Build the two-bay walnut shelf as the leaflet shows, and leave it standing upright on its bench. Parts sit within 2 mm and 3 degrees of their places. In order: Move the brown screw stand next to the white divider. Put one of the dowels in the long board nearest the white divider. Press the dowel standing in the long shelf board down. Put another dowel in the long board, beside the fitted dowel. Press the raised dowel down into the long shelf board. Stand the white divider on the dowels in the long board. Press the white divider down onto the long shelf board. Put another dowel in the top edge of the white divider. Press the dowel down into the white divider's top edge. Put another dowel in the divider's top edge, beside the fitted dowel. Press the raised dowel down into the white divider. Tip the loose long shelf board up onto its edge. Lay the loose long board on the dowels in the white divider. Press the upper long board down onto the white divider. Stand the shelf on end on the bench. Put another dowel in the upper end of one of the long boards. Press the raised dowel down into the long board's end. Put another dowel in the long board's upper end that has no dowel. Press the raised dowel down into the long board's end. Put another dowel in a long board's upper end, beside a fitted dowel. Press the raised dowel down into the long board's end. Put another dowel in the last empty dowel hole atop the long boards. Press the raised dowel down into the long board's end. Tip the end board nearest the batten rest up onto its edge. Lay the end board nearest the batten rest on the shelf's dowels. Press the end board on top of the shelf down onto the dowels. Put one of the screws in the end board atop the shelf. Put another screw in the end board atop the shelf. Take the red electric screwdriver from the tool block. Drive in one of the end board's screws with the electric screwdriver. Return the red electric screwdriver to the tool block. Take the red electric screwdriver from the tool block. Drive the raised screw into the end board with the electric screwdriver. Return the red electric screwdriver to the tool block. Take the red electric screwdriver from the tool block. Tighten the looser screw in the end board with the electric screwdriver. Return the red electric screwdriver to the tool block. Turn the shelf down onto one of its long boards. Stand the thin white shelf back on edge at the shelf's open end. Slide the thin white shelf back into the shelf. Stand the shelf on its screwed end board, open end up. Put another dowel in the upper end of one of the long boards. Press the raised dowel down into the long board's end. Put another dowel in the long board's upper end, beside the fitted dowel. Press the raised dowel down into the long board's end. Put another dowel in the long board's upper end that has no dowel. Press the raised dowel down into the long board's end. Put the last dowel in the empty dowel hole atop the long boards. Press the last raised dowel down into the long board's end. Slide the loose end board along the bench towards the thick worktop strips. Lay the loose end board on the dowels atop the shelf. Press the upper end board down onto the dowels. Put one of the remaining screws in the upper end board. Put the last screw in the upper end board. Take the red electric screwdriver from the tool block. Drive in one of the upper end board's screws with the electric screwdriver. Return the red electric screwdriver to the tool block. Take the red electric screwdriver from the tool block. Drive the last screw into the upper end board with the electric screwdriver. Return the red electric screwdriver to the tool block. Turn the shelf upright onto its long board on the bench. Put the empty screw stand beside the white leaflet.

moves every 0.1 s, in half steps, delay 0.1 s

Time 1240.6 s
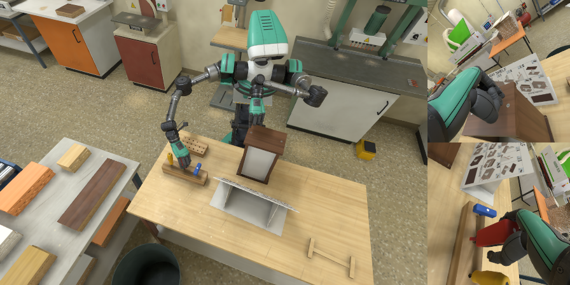C552 R467756413488598486571499430057t515511624i521583625m504583625r488583622l472585610e463710517 L557703432498595469505531595000t521456580i518452625m506457574r490460566l478461560e642686471

R504434503
R503424504
R503418504
R503424504
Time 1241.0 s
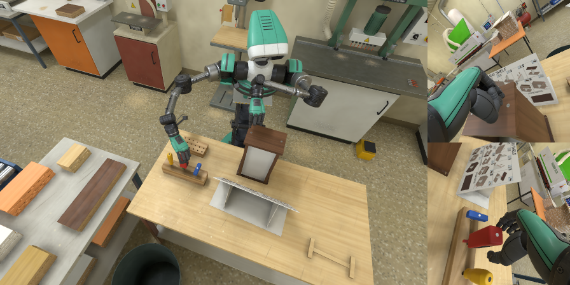C552 R467742413488598486571498430057t515511624i521583625m504583625r488583622l472585610e463705516 L557703432498595469505531595000t521456580i518452625m506457574r490460566l478461560e642686471

R504440503
R502466502
hold
hold
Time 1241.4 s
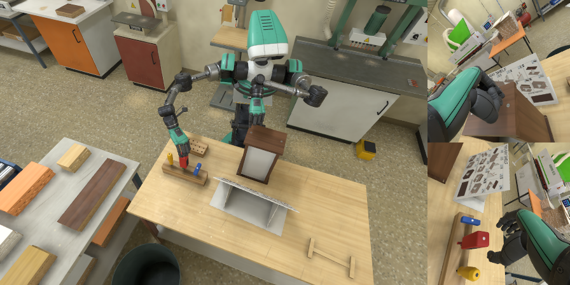C552 R468731414488598486571499430057t515511624i521583625m504583625r488583622l472585610e464703516 L557703432498595469505531595000t521456580i518452625m506457574r490460566l478461560e642686471

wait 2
B499500500
B491504500
B478510500
B465516500
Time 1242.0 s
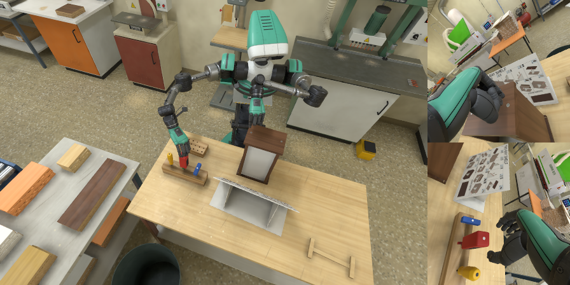C552 R468733415489599487571499430057t515511624i521583625m504583625r488583622l472585610e466703520 L557704433498595470506530595000t521456580i518452625m506457574r490460566l478461560e645686475

B459518500
B461518500
B471514500
B486507500
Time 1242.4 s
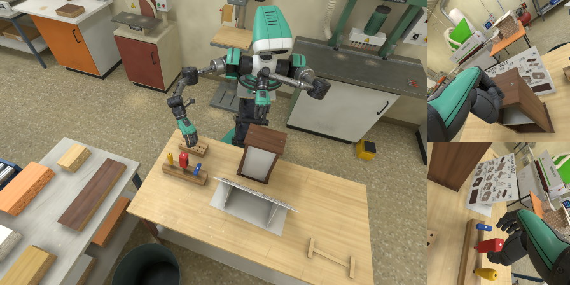C552 R479730433488598486571498430057t515511624i521583625m504583625r488583622l472585610e475703534 L568702452498595469505532595000t521456580i518452625m506457574r490460566l478461560e654686489

hold
hold
hold
hold
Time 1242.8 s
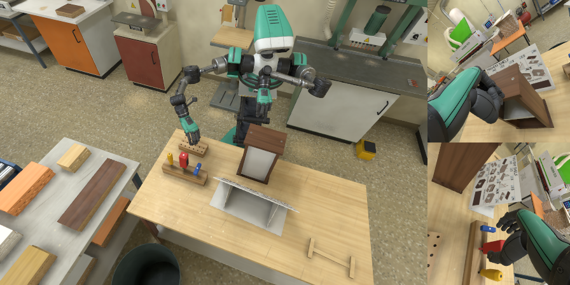C552 R479732432489598487571499430057t515511624i521583625m504583625r488583622l472585610e476703535 L568704450498595470506530595000t521456580i518452625m506457574r490460566l478461560e654686490

hold
hold
hold
hold
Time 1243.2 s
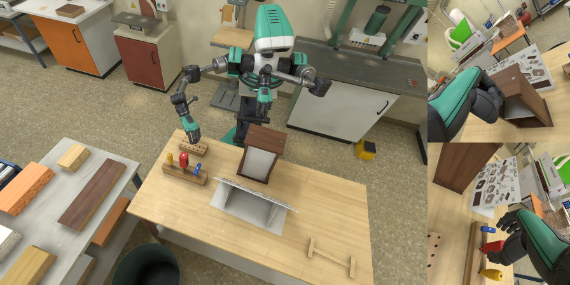C552 R480731434488598486571498430057t515511624i521583625m504583625r488583622l472585610e476703535 L569702452498595469505531595000t521456580i518452625m506457574r490460566l478461560e654686490

hold
R502496502
Lt500500502i499498501
Lt499501513i499486503m500499509r500501504
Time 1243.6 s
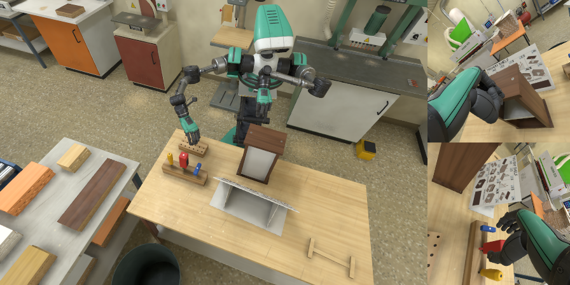C552 R479731433489598486571499430057t515511624i521583625m504583625r488583622l472585610e476703535 L569703452498595469505531595000t521456580i518452625m506457574r490460566l478461560e654686490

R500502500 Lt497516536i500465504m499490530r499500522l501503512
Lt495543541i501453501m498462546r498476549l499492536
Lt495552528i503456498m498447540r498449551l494461547
Lt497541508i504472496m499453519r498437530l493439531
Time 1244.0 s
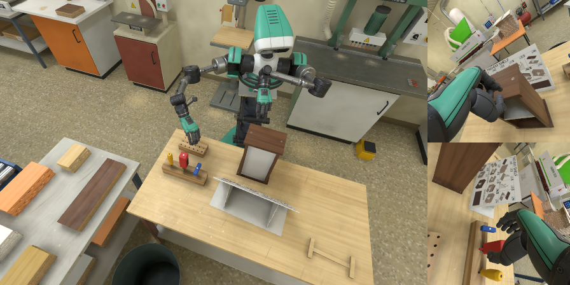C552 R479731433489598486571499430057t515511624i521583625m504583625r488583622l472585610e476703535 L568703451498595469505531595041t517482622i517417629m504436616r489451605l477461586e654686490

Lt499518499i503485496m500477503r499456507l496448508
Lt500507498i502493498m500486499r500480498l500474495
Lr500492498l501489495
Li500496499
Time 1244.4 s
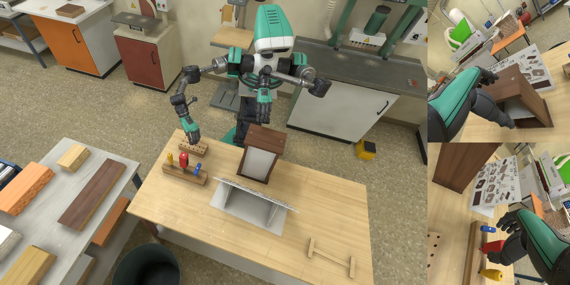C552 R479731433489598486571499430057t515511624i521583625m504583625r488583622l472585610e476703535 L569703451498595469505531595096t515511623i521397625m504397625r488396622l473402606e654686490

Ll499494497
hold
hold
hold
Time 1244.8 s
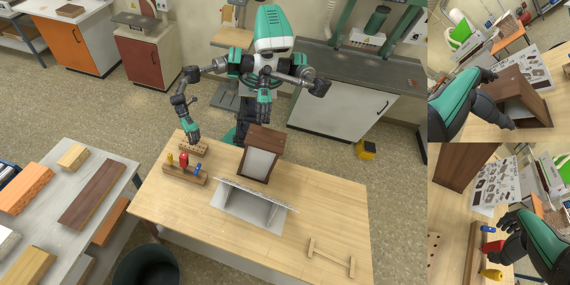C552 R479731433489598486571499430057t515511624i521583625m504583625r488583622l472585610e476703535 L569703451498595469505531595096t515512623i521395625m504394625r487393621l472396602e654686490

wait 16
L503488523
L506476547
L509464570e510450517
L511458584e512424530
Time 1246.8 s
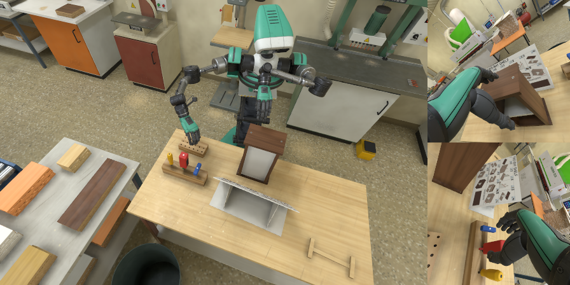C552 R479731433489598486571499430057t515511624i521583625m504583625r488583622l472585610e476703535 L569700458498595469505531595096t515512623i521395625m504394625r487393621l472395602e655681492

L512454590e513410542
L510456588e510412548
L509464572e508428545
L507474553502500498500e505448537
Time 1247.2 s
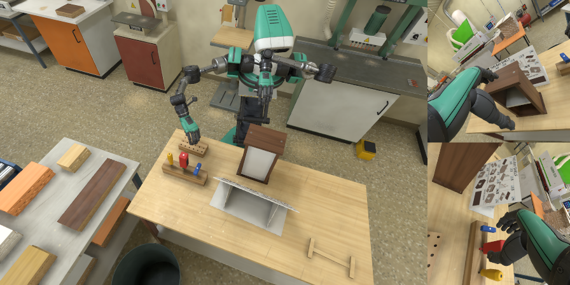C552 R479731433489598486571499430057t515511624i521583625m504583625r488583622l472585610e476703535 L571690476497595468505532595096t515512623i521396625m504394625r487393621l472395602e658663501

L505486527e501472522
L501494508
hold
hold
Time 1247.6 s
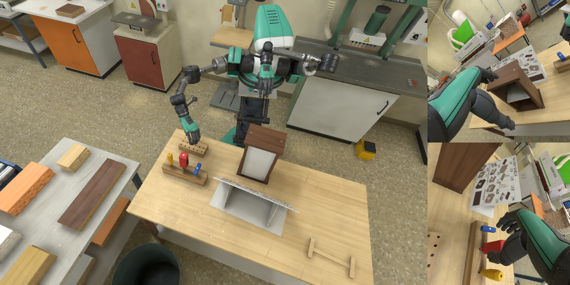C552 R479731433489598486571499430057t515511624i521583625m504583625r488583622l472585610e476703535 L572688481498595469505531595096t515512623i521395625m504394625r487393621l472395602e658660504

hold
hold
L498502502502502500500
L493510505506504503500
L487518508511508506500e505508495
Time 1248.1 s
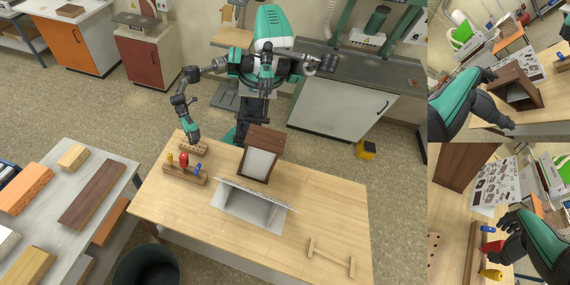C552 R479731433489598486571499430057t515511624i521583625m504583625r488583622l472585610e476703535 L572688482497596470506530595096t515512623i521395625m504394625r487393621l472395602e658660503

L480526513517514508500e507510493
L475532519523518511500e509514491
L470538528526520514500e512520487
L465542536532524516500e512526485
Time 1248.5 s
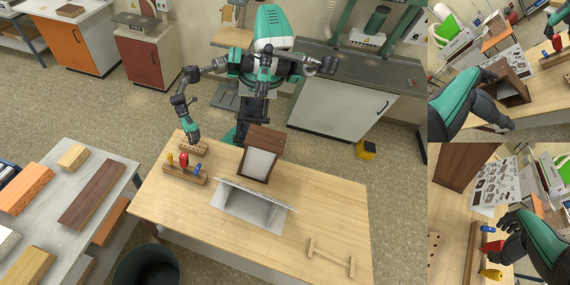C552 R479731433489598486571499430057t515511624i521583625m504583625r488583622l472585610e476703535 L567695485489598485515517597096t516512623i521395625m504394625r487393621l472395602e660663501

L462540545538526521500e516530484
L459536553543526526500e520534483
R500498500 L457528563548526533500e520538483
L456518571554526537500e524542483
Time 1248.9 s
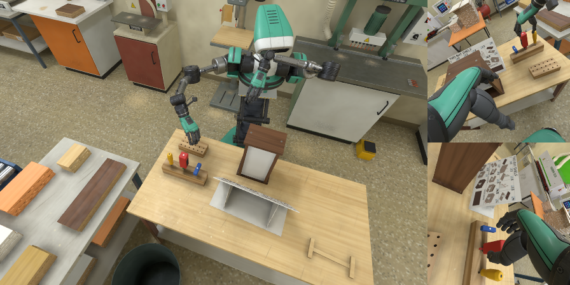C552 R479731433489598486571499430057t515511624i521583625m504583625r488583622l472585610e476703535 L557703497473595516533494594096t516512623i521395625m504394625r487393621l472395602e663670498

L458502575557524542500e528542486
L460486573560522548500e526550485
L463466566564516553500e528554486
L471446555567510555500e526558487
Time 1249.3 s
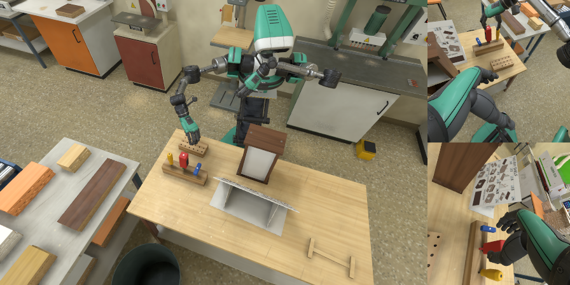C552 R479731433489598486571499430057t515511624i521583625m504583625r488583622l472585610e476703535 L547702514453567557554471579096t516512623i521396625m504394625r487393621l472395602e668680494

L479430538571504558500e530558490
L486420512573498560500e531558494
L496416487573490560500e531556498
L503426462575482558500e527566497
